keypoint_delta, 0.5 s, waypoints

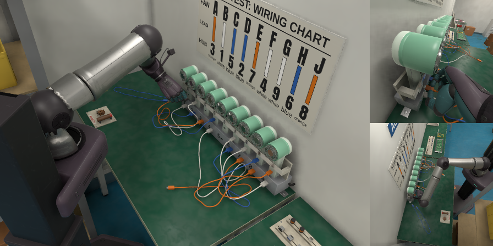R 5 830 1115, 43 87 25, 52 -2 -85, 2, tips 18 34 106, 19 58 108, 6 45 62, -10 43 56, -22 42 50. Base. Camera 901, 1 66 75, 100 -1 0

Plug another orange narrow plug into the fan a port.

R506498505505499497500499504t501509496i502490494m500500501r500500500l501500500
